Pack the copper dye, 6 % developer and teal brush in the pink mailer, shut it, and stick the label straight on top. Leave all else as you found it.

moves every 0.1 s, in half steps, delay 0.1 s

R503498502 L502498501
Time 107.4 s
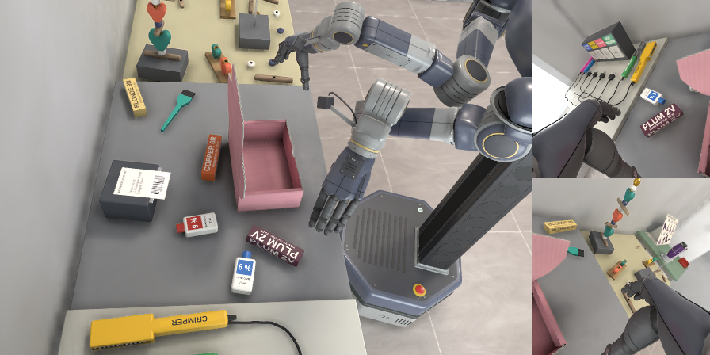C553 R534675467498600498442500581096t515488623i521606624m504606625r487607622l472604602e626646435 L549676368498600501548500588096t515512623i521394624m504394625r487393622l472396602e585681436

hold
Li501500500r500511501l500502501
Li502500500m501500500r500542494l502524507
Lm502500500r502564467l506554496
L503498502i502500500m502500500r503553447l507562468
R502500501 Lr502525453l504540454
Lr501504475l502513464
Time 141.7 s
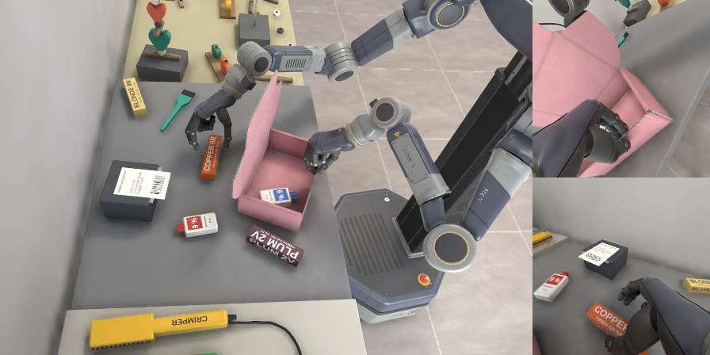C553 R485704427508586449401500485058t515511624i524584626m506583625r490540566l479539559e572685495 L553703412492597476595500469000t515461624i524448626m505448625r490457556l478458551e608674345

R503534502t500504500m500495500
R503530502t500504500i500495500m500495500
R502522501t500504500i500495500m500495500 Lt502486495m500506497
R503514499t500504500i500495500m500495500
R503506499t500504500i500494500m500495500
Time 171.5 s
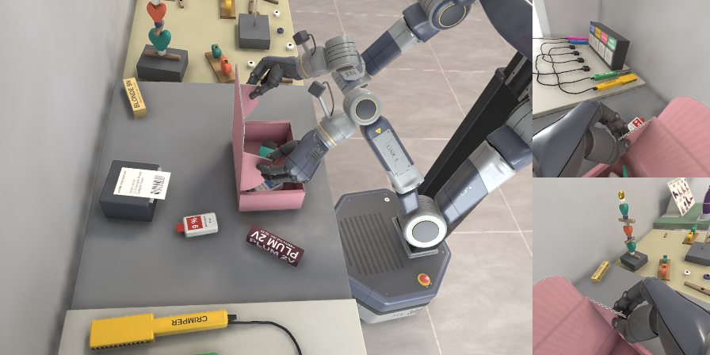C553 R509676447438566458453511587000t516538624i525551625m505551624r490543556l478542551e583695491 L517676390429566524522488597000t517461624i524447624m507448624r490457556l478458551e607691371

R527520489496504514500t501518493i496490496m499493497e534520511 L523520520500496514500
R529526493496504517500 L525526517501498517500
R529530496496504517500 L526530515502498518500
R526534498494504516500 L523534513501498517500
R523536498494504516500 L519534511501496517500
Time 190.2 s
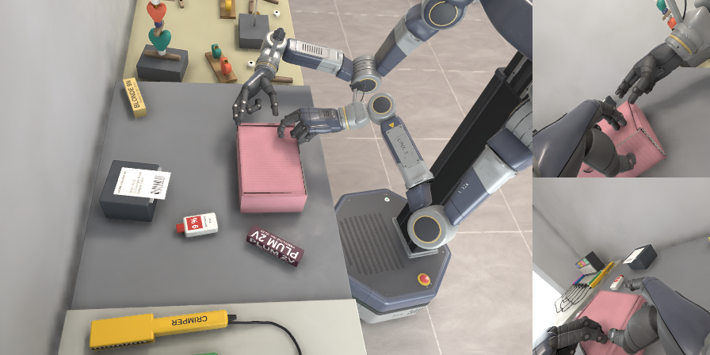C553 R519694447539527412409497458085t515520624i522618619m504623622r490540566l478539559e597702505 L538702437452588498588548503046t515483625i524423626m506422626r490460566l479461559e616697370

R501472510519514511500 L502470497
R502480504523518513500 L497454491m500499500
R502486501526520512500 L483442479501500503500
R504490498527520513500 L466440468500502507500e474474478
R503490495527520513500 L441454456499502509500e478472468
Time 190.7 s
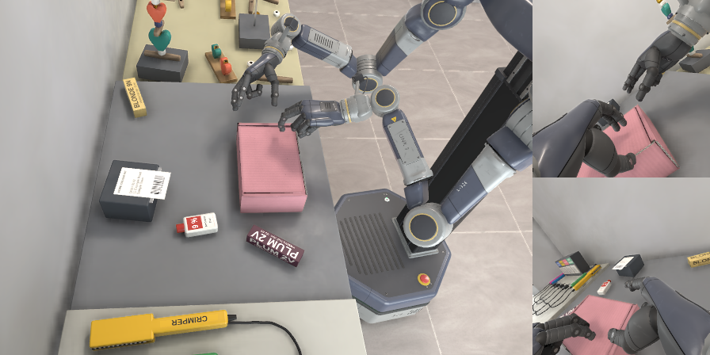C553 R517687451523547415404495471085t515520624i522618619m504622622r490540566l478539559e599702506 L536693435451587498587549503045t515483625i524423626m506424626r490460566l479461559e611694370

R503490495527520513500 L421470450501502510500e486476467
R505492496527520513500 L411486450501502510500e488478471
R505492496526520515500 L408494451501502510500e488478475
R502492497524520514500 L408500451502504511500e490480479
R502492497521516512500 L407506452501504513500e487480484
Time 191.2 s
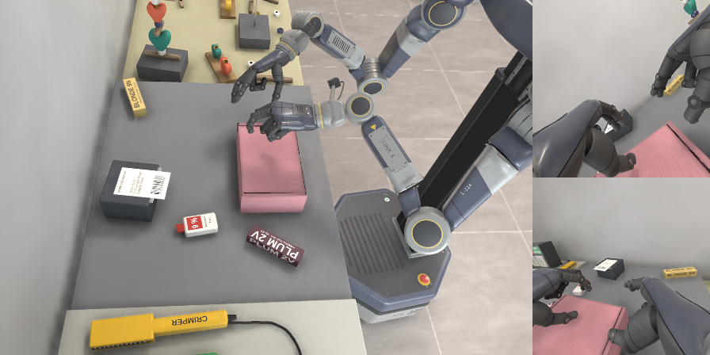C553 R517686450500569428402487488085t515520624i522618619m504622622r490540566l478539559e602704504 L514686422444583499583556501045t515483625i524423626m506423626r490460566l479461559e606687362

R504494498514510507500 L407512452501502513500e484480492
R503496499509508504500 L407518452501502513500e482482498
L411526453501504513500
R503498499502500501500 L416534449499504512500
L422540443501504510500
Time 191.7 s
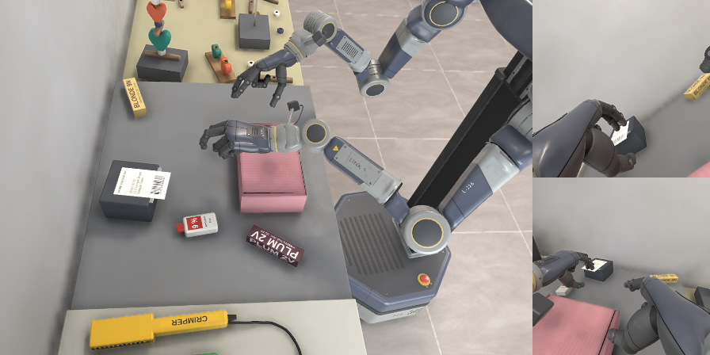C553 R516685450488577438402482496085t515520624i522618619m504622622r490540566l478539559e602704503 L489688410436577501577564499045t515483625i524423626m506423626r490460566l479461559e602682360

L430540439501504510500
L445534442499502509500
L459526449
L475516462501500503500
L487508477
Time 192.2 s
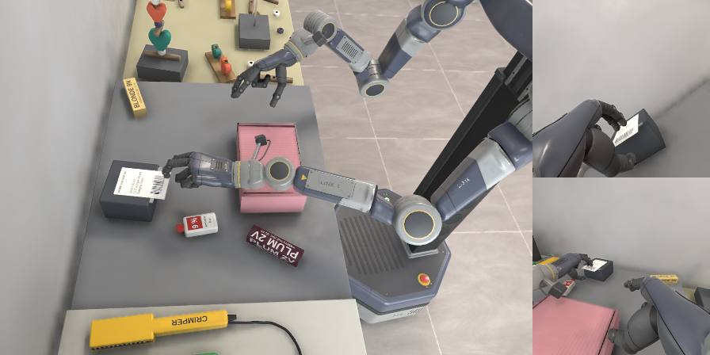C553 R516685450488578438402482496085t515520624i522618619m504622622r490540566l478539559e602704503 L469699393430572503572570497045t515483625i524423626m506423626r490460566l479461559e597680365

L497504491499500502500
hold
hold
hold
hold
Rt500509500i502484506m503480503 Lt500496500i499506500m500505500
